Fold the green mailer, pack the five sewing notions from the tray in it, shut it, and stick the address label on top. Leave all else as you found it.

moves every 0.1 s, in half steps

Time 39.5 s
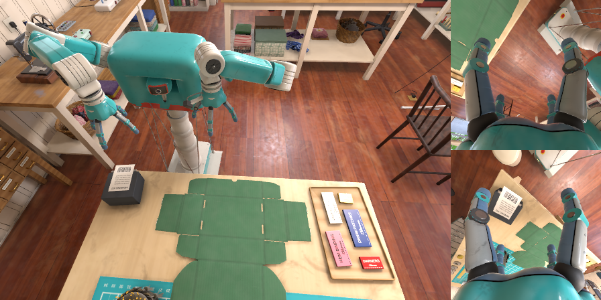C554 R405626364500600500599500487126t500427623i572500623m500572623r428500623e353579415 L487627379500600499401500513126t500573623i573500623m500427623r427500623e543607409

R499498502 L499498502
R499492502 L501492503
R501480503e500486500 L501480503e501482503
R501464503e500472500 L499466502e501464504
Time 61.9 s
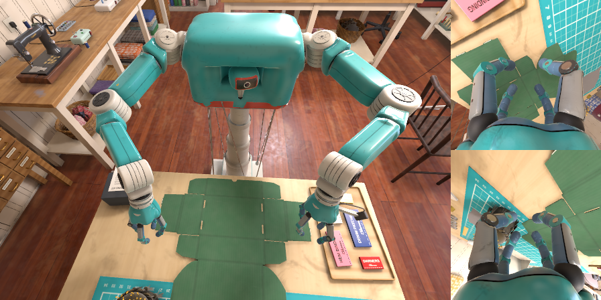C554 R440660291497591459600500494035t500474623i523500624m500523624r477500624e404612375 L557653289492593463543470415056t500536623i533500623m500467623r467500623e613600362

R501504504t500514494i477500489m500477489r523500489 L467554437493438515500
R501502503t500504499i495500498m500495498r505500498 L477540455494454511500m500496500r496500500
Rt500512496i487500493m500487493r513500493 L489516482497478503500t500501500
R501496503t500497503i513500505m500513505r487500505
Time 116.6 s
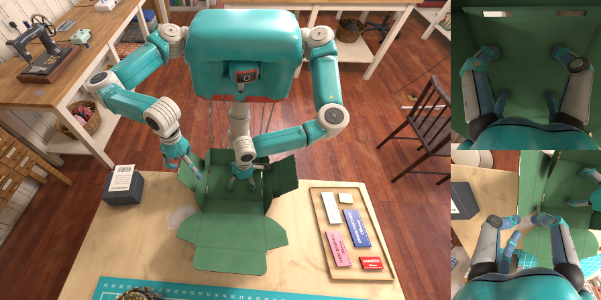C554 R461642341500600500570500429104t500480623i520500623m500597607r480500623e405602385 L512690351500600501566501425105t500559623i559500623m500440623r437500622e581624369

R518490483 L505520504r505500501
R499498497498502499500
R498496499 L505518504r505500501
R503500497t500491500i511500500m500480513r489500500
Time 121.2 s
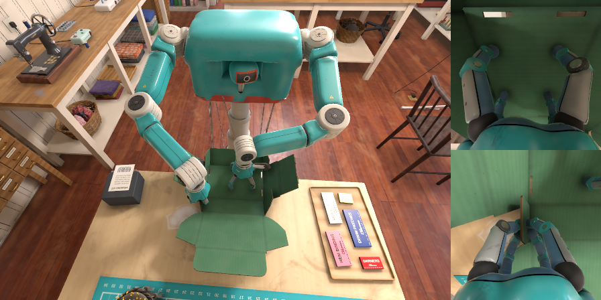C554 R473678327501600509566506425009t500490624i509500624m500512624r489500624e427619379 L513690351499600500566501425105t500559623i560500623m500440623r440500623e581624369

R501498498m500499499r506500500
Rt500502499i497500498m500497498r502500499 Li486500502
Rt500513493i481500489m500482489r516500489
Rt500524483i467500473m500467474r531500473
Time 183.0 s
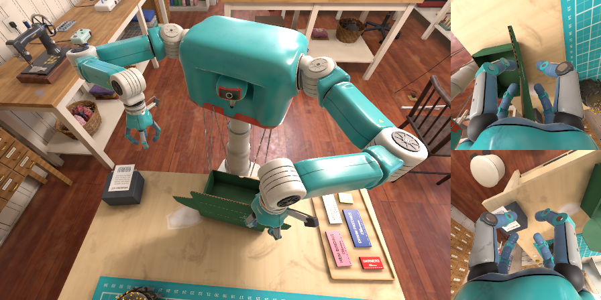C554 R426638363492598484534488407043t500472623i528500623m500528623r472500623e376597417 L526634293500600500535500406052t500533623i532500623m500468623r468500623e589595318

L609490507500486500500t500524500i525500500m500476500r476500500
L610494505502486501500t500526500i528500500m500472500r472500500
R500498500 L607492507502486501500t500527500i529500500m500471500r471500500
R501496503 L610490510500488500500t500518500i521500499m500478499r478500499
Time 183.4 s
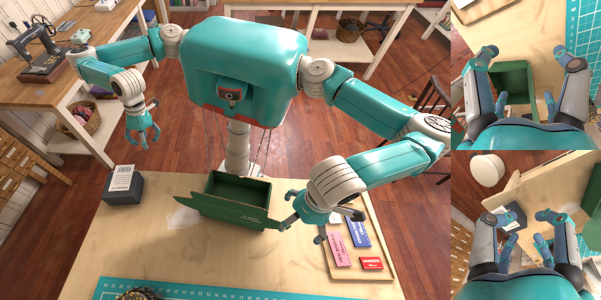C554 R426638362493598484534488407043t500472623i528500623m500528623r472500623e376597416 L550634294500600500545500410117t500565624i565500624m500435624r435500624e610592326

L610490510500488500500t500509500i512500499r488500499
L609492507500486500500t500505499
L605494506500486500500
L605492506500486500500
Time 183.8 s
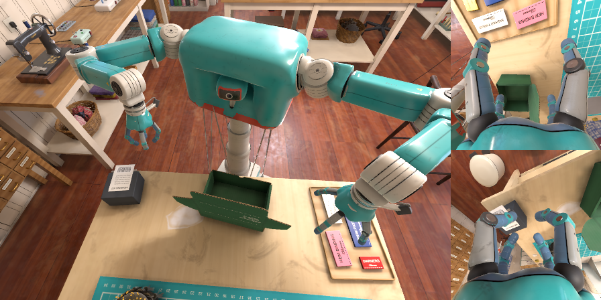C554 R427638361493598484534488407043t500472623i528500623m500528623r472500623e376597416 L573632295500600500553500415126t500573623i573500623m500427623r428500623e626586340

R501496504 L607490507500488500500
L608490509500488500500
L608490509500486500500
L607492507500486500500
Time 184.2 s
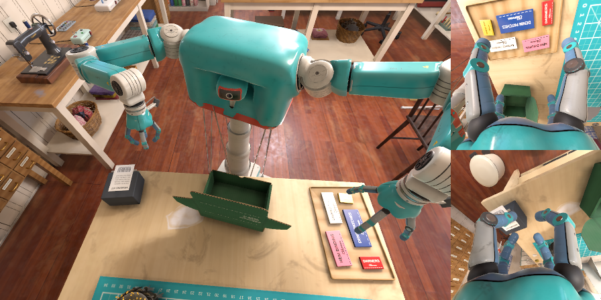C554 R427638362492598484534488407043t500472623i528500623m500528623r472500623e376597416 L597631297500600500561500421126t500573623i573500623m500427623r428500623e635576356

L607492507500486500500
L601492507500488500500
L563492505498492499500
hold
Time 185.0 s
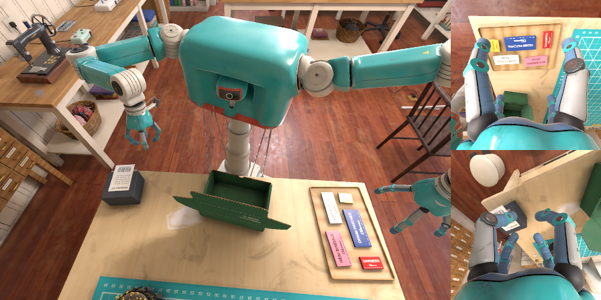C554 R427638362492598484534488407043t500472623i528500623m500528623r472500623e376597416 L613631298500600500564500423126t500573623i573500623m500427623r428500623e637569366

L501568511500564500500t500487500i488500500m500512500r513500500
L501582511500576500500t500487500m500512500r513500500
L501582511498576499500t500489500i490500500m500511500r512500500
L500582513497576501500t500493500i497500500m500504500r505500500
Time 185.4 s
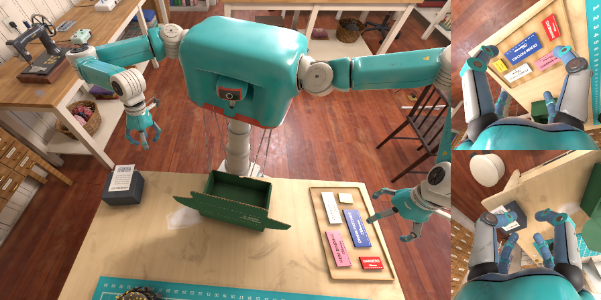C554 R427638362492598484534488407043t500472623i528500623m500528623r472500623e376597416 L613649300500600500513500401104t500559623i560500624m500441623r442500623e637571364

L502580513497576501500t500495500i496500500m500504500r504500500
L503580511498576499500i496500500m500504500
L501580511500572500500t500502500
L501574511500564500500t500501500
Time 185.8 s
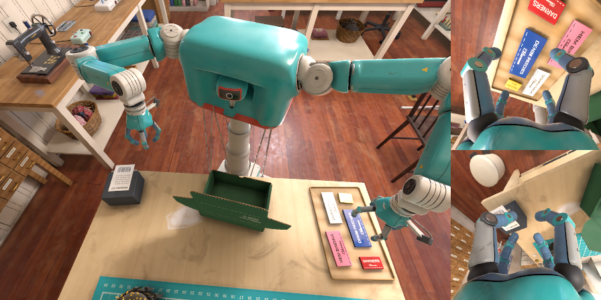C554 R427638362492598484534488407043t500472623i528500623m500528623r472500623e376597416 L613665302500600500465500406098t500555623i556500624m500444623r445500623e637576360

L501568509498558499500t500499500i494500500m500506500r507500500
L501564509498552499500t500488501i481500500m500519500r519500500
L502558507499544502500t500496500i495500500m500506500r505500500
L501534504499526502500t500502500i505500500m500495500r494500500
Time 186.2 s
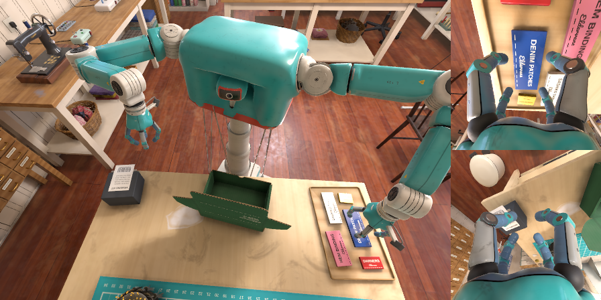C554 R427638362492598484534488407043t500472623i528500623m500528623r472500623e376597416 L614681304500600500430500429081t500550624i546500624m500455624r455500623e637583356

hold
L499496502
hold
hold
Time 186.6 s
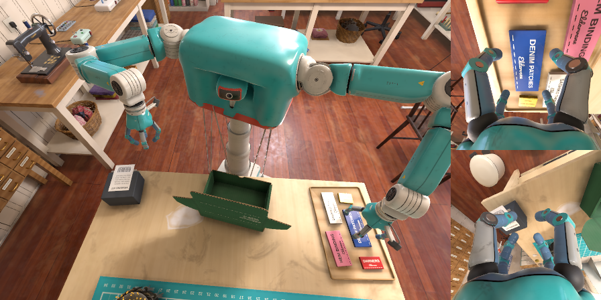C554 R427638362492598484534488407043t500472623i528500623m500528623r472500623e376597416 L614682304500600500429500429096t500555623i555500624m500446624r445500623e637584356

hold
hold
L502494501
hold
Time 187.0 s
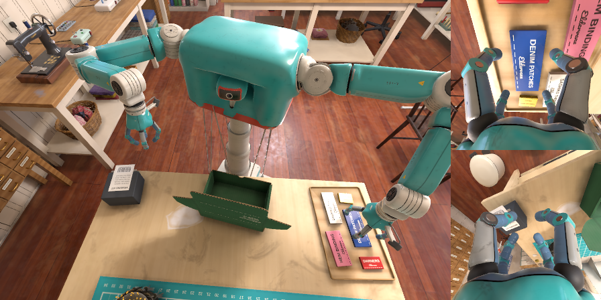C554 R427638362492598484534488407043t500472623i528500623m500528623r472500623e376597416 L614682304500600500429500429096t500555623i555500624m500446624r445500623e637584356

L500496500
hold
hold
L500504500
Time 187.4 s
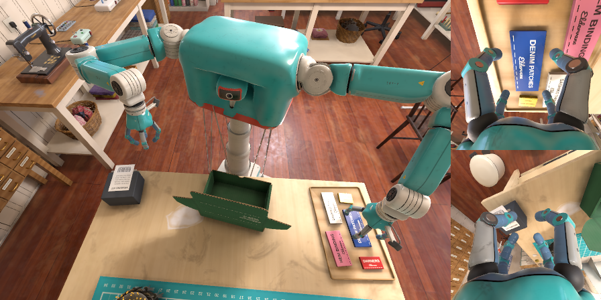C554 R427638362492598484534488407043t500472623i528500623m500528623r472500623e376597416 L614682303500600500429500429096t500555623i555500624m500446624r445500623e637584356

L498514499500502500500
L497518501
L497514501
L497508501
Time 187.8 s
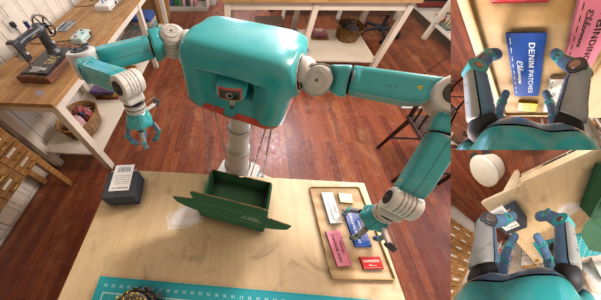C554 R427638362492598484534488407043t500472623i528500623m500528623r472500623e376597416 L613686303500600500429500430096t500555623i555500624m500446624r445500623e637586354

hold
hold
hold
L500498500
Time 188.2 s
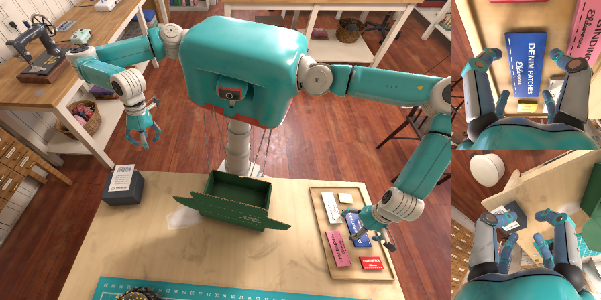C554 R427638362492598484534488407043t500472623i528500623m500528623r472500623e376597416 L613686303500600500429500430096t500555623i555500624m500446624r445500623e637587354

L500502500
L502506501
L501506503
L499506502
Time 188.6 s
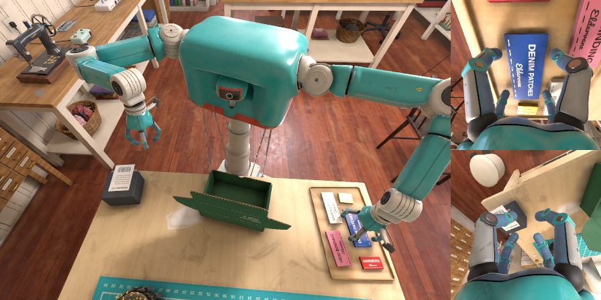C554 R427638362492598484534488407043t500472623i528500623m500528623r472500623e376597416 L613688303500600500429500430096t500555623i555500624m500446624r445500623e637588353

L499506502
L502506501
L502506501e494498492
L501508503e494498492
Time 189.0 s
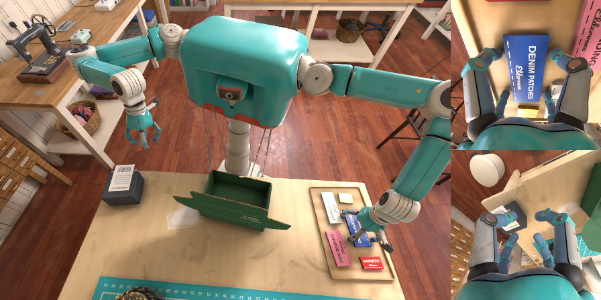C554 R427638362492598484534488407043t500472623i528500623m500528623r472500623e376597416 L613689303500600500429500430096t500555623i555500623m500445623r445500623e636588352

L499496502e503506503
hold
L502498501
hold
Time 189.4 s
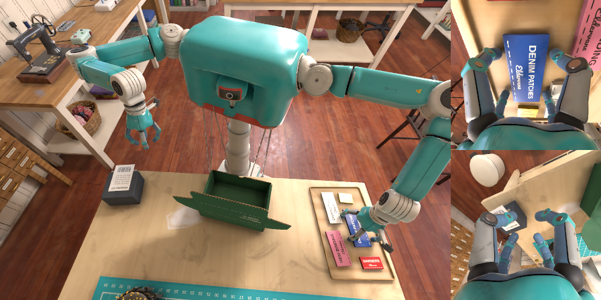C554 R427638362492598484534488407043t500472623i528500623m500528623r472500623e376597416 L613689303500600500429500430096t500555623i555500623m500445623r445500623e637589353

hold
Li499500499
Lt500493500i496500500m500504500r505500500
Li496500500
Lt500496500i495500500r505500500
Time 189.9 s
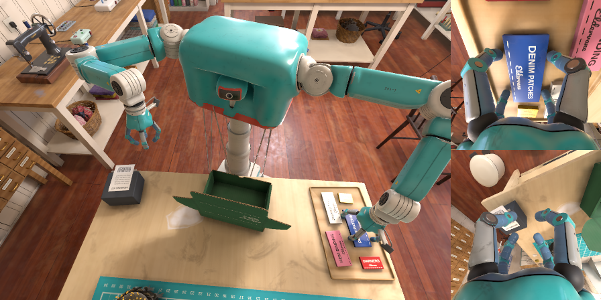C554 R427638362492598484534488407043t500472623i528500623m500528623r472500623e376597416 L613689303500600500429500430088t500549623i553500623m500448623r449500623e637589353

Lt500499500i495500500m500504500r505500500
Li495500500m500505500r505500500
Lt500499500i495500500r505500500
Lt500498500i495500500m500505500r505500500
Lt500497500i495500500m500500499r501500500
Li495500500m500499500r499500500
Lt500501500i499500500m500499500
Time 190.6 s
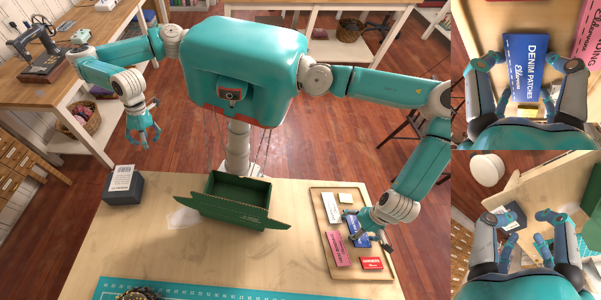C554 R427638362492598484534488407043t500472623i528500623m500528623r472500623e376597416 L613689303500600500429500430083t500548623i547500623m500451623r453500623e637589353

Lt500497500i492500500m500509500r509500500
Lt500490499i484500498m500518498r518500498
Lt500485498i477500497m500524497r524500496
Lm500521497r522500496
hold
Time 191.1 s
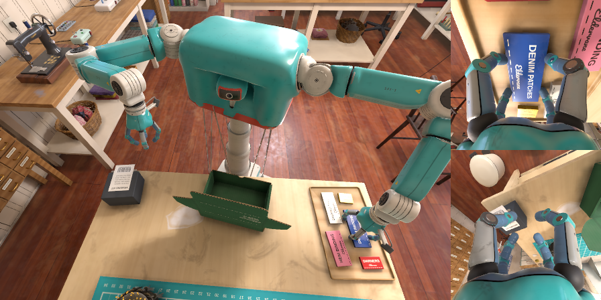C554 R427638362492598484534488407043t500472623i528500623m500528623r472500623e376597416 L613689303500600500429500430077t500546623i544500623m500455623r456500623e637589353

Lt500487498
hold
hold
hold
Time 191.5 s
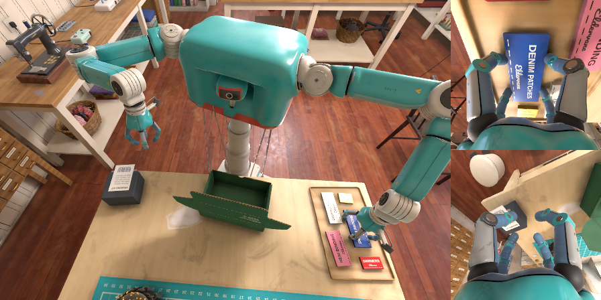C554 R427638362492598484534488407043t500472623i528500623m500528623r472500623e376597416 L613689303500600500429500430077t500545623i544500623m500455623r456500623e637589353

hold
hold
hold
hold
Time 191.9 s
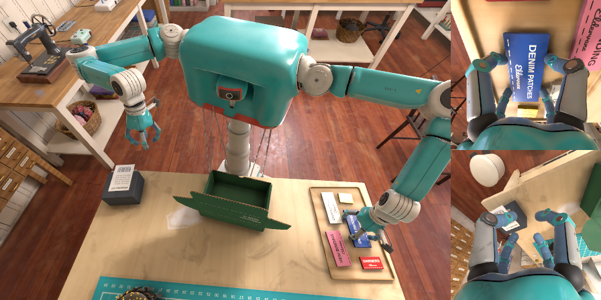C554 R427638362492598484534488407043t500472623i528500623m500528623r472500623e376597416 L613689303500600500429500430077t500545623i544500623m500455623r456500623e637589353

hold
L499470502
L495442503500496500500
L466430508500482500500
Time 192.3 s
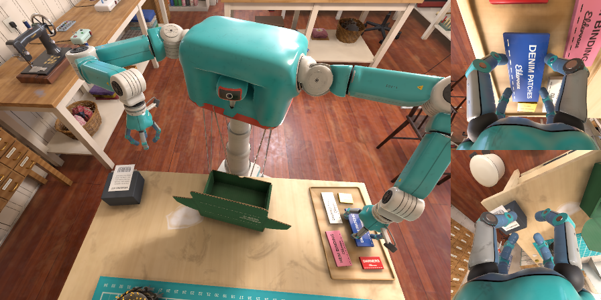C554 R427638362492598484534488407043t500472623i528500623m500528623r472500623e376597416 L612683303500600500429500429077t500545623i544500623m500455623r456500623e637585355

L431434518502464501500i481501497r521501496
L407440523502452501500i481501497r521501496
L395446526501446498500i481501497r521501496
L390450528501442498500i481501497r521501496
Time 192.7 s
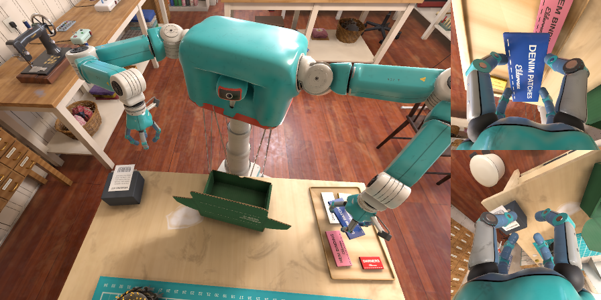C554 R427638362492598484534488407043t500472623i528500623m500528623r472500623e376597416 L594671307500600500456500410077t500545623i544500623m500455623r456500623e636582355

L388450528502442501500i481502497r521502496
L388452528502442501500i481502497r521502496
L388456528503444499500i481502497r520502496
L388466528503452499500i481502497r520502496e455540436
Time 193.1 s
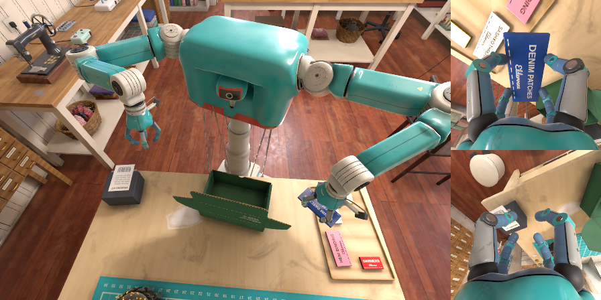C554 R427638362492598484534488407043t500472623i528500623m500528623r472500623e376597416 L570661313500600500497500400077t500545623i544500623m500455623r456500623e632589345

L388478528501460498500i481502497r520502496
L390490528500466500500i480502497r520502496
L391496526500472500500i480502497r520502496
L391498526500474500500i481502497r520502496
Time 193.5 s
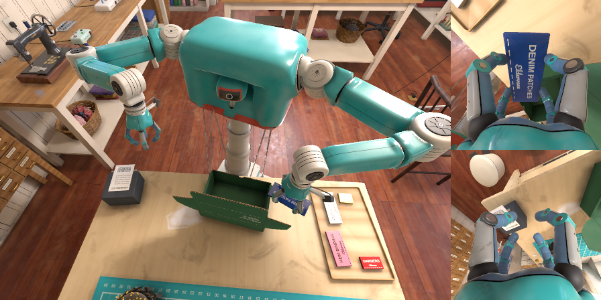C554 R427638362492598484534488407043t500472623i528500623m500528623r472500623e376597416 L549659318500600500521500402077t500545623i544500623m500455623r456500623e616600330

L388498528500472500500i481502497r520502496
L388500528500472500500i481502497r520502496
L393502527500474500500i481502497r520502496
L400510525500476500500i481502497r520502496
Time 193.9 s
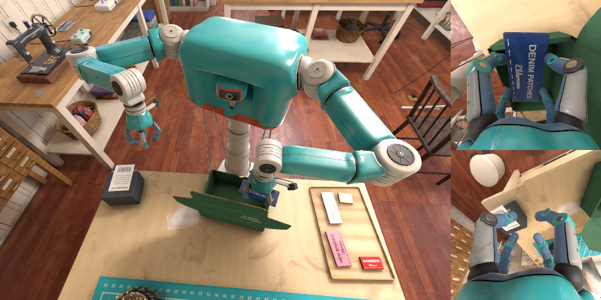C554 R427638362492598484534488407043t500472623i528500623m500528623r472500623e376597416 L522660324500600500542500409077t500545623i544500623m500455623r456500623e593608319

L413522523500480500500i481502497r520502496
L443542515498486499500i481502497r520502496
L474558509i481503497r520503496
L490566505i481503497r520503496
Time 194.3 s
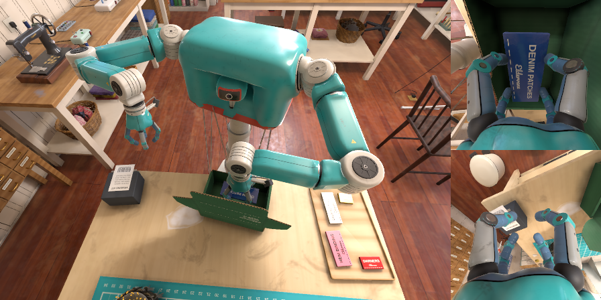C554 R426638362492598484534488407043t500472623i528500623m500528623r472500623e376597416 L508669327501600500552500415077t500545623i544500623m500455623r456500623e579616317

L494566505i481503497r520503496
L494566505499500502500i481503497r520503496
L495560503i481503497r520503496
L497536501i481503497r520503496
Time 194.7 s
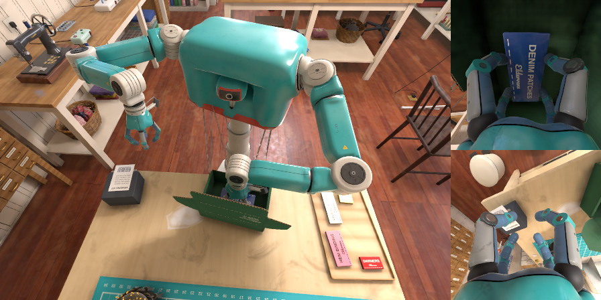C554 R427638362492598484534488407043t500472623i528500623m500528623r472500623e376598416 L507683327500600500552500415077t500545623i544500623m500455623r456500623e577624319

Li481503497r520503496
Li481503496r520503496
Li481503496r520503496
Li481503497r520503496
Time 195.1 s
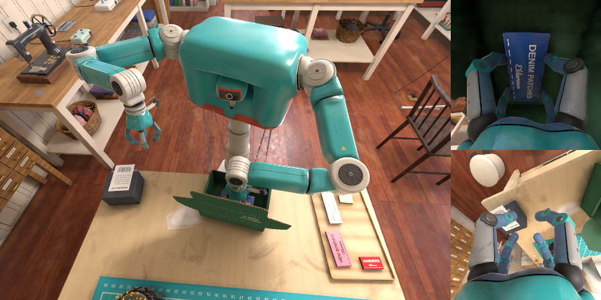C554 R427638362492598484534488407043t500472623i528500623m500528623r472500623e376597416 L506686327500600500552500414077t500545623i544500623m500455623r456500623e577625319

L501500503i481503497r520503496
L501506503i481503497r520503496
L501508503i481503497r520503496
L500506500i481503497r520503496
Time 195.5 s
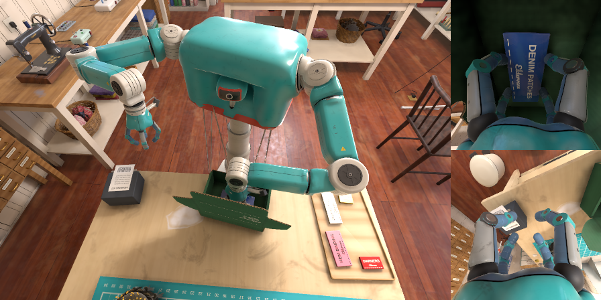C554 R427638362492598484534488407043t500472623i528500623m500528623r472500623e376598416 L507687328500600500552500415077t500545623i544500623m500455623r456500623e577626320

L500506500i481503497r520504496
L501506503i481504497r520504496
L501506503i481504497r520504496
L499508502i481504497r520504496
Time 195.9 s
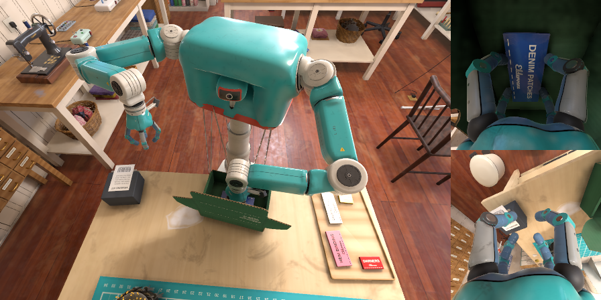C554 R427638362492598484534488407043t500472623i528500623m500528623r472500623e376598416 L507689327500600500552500415077t500545623i544500623m500455623r456500623e577627320

L499508502i481504497r520504496
L501496503i480504496r520504496
Li480504496r520504496
Li480504496r520504496
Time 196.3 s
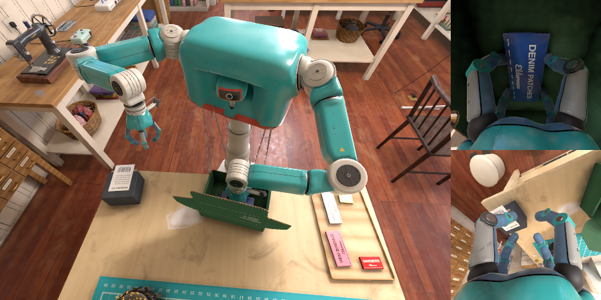C554 R427638362492598484534488407043t500472623i528500623m500528623r472500623e376598416 L506690327500600500552500415077t500545623i544500623m500455623r456500623e577627320

Li480504496r520504496
Li480504496r520504496
Li480504496r520504496
Lt500491499i485503498m500515498r515503498
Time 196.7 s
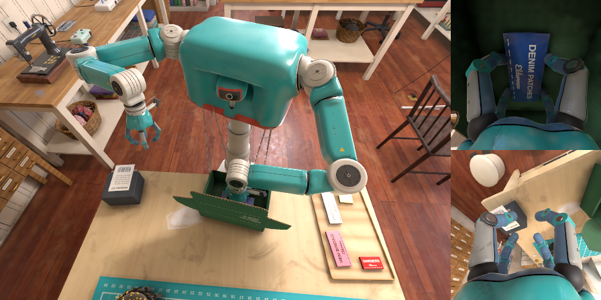C554 R427638362492598484534488407043t500472623i528500623m500528623r472500623e376598416 L507690327500600500552500415077t500545623i544500623m500455623r456500623e577627320

Lt500497500i495501500m500505500r505501500
Lt500501500i501500500m500499500r499500500
Lt500502500i502500500m500498500r498500500
Lt500503500i503500500m500497500r497500500
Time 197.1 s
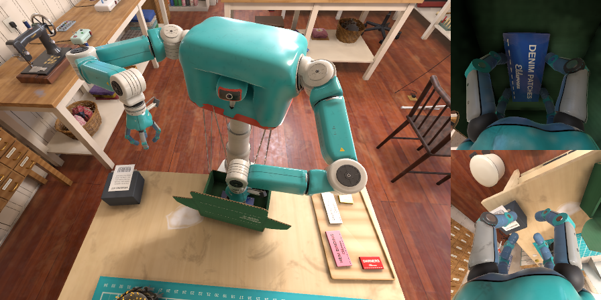C554 R427638362492598484534488407043t500472623i528500623m500528623r472500623e376598416 L507690327500600500552500415081t500547623i546500623m500452623r454500623e577627320

Lt500504500i503500500m500496500r497500500
Lt500505500i506500500m500495500r494500500
Lm500495500r493500500
Lt500502500i503500500m500498500
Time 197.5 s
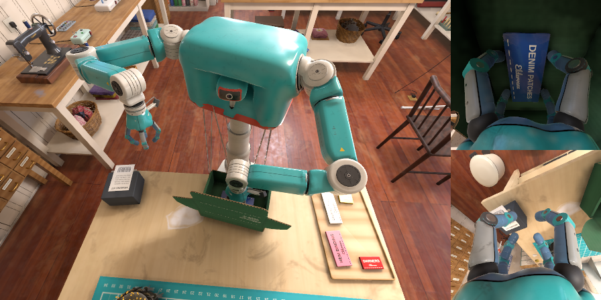C554 R427638362492598484534488407043t500472623i528500623m500528623r472500623e376598416 L507690327500600500552500415089t500551623i550500623m500449623r450500623e577627320

Lr496500500
Lt500499500m500501500r499500500
Lr501500500
L499492502r502500500
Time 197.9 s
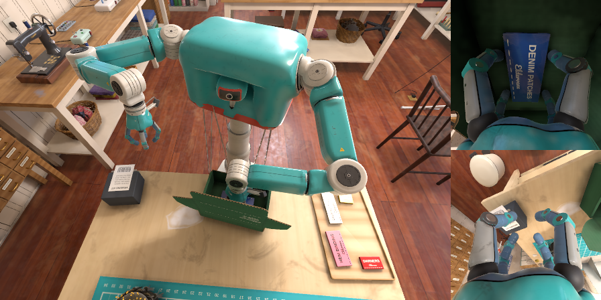C554 R427638362492598484534488407043t500472623i528500623m500528623r472500623e376598416 L507690327500600500552500415091t500552623i552500623m500447623r446500623e577627320

L500460500
L500424500
L502408501
L506408502500502500500
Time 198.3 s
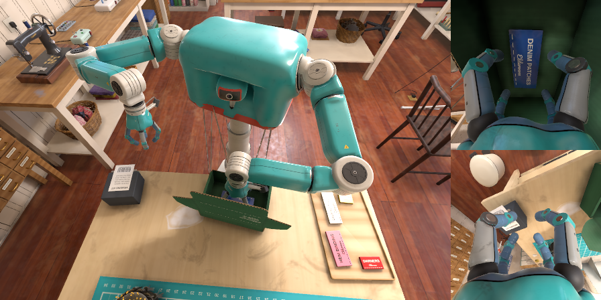C554 R427638362492598484534488407043t500472623i528500623m500528623r472500623e376597416 L506677327500600500552500414090t500552623i552500623m500448623r448500623e578621318

L527414496500508500500
L556426488500518500500
L593452479502528501500
L617478474502536501500
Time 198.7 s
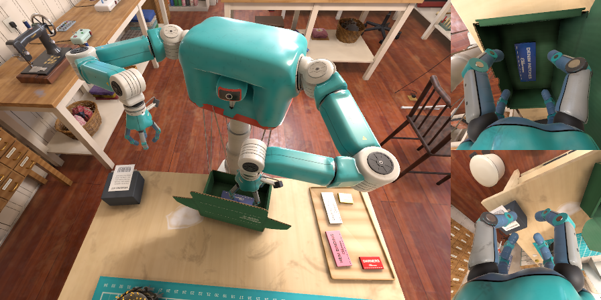C554 R426638362493598484534488407043t500472623i528500623m500528623r472500623e376597416 L518662325500600500541500409090t500552623i552500623m500448623r448500623e590611318

L629492471502542501500
L631494472500542500500
L631494472500542500500
L630498474500546500500
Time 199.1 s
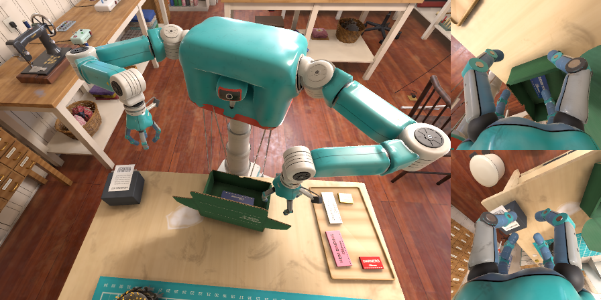C554 R427638362493598484534488407043t500472623i528500623m500528623r472500623e376598416 L543662319500600500514500401090t500552623i552500623m500448623r448500623e617602330

L629510482499556502500
L629522490499566502500
L624534499500572500500
L616542503500572500500
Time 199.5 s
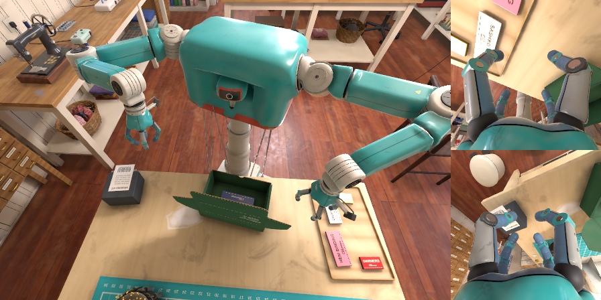C554 R427638362492598484534488407043t500472623i528500623m500528623r472500623e376598416 L571665316500600500471500404090t500552623i552500623m500448623r448500623e634589348

L598550502499560502500
L578554498497544501500
L563558495498532499500
L550554495498524499500
